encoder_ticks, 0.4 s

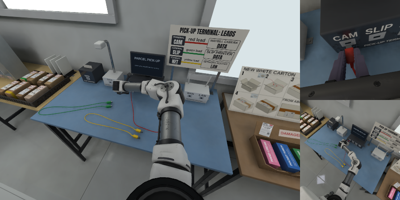R joints -3 94 -114 73 -134 62 95, 903 368 54, 76 3 -64, 3 -100 -1, 17. Torso joints 631. Base. Camera 249 24 627, 69 21 -69, 29 -96 0
2018,3116,756,2878,527,2751,3134,17,631,0,0,2048

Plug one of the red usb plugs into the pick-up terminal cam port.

2010,3109,758,2841,533,2732,3110,9,631,0,0,2048
